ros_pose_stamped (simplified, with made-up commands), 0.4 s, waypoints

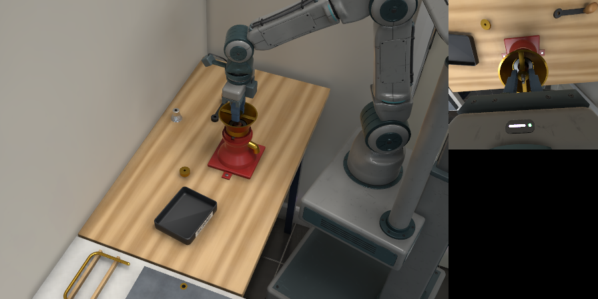R 396 187 175, 0 0 -100, 22 -98 0, 23. Camera -199 1104 1194, 39 -56 -73, -82 -57 0
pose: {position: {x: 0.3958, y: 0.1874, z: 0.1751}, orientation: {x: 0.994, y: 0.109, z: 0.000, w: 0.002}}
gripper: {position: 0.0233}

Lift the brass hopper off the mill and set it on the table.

pose: {position: {x: 0.3958, y: 0.1874, z: 0.2001}, orientation: {x: 0.994, y: 0.110, z: 0.001, w: 0.002}}
gripper: {position: 0.0000}
